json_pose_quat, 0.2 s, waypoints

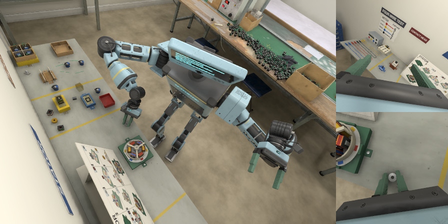R 449 -177 16, 46 12 -88, 25 -97 0, 22. L 426 478 388, 93 17 -32, 25 -94 22, 110. Base. Camera 878 191 968, -57 -20 -79, -59 77 23
{"right": {"position": [0.449, -0.177, 0.016], "rotation": [0.031, -0.962, -0.122, -0.244], "gripper": 0.022}, "left": {"position": [0.426, 0.478, 0.388], "rotation": [0.015, 0.796, 0.166, 0.582], "gripper": 0.110}, "base": [0.000, 0.000, 0.000]}

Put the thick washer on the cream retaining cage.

{"right": {"position": [0.449, -0.177, 0.032], "rotation": [0.031, -0.961, -0.123, -0.244], "gripper": 0.000}}
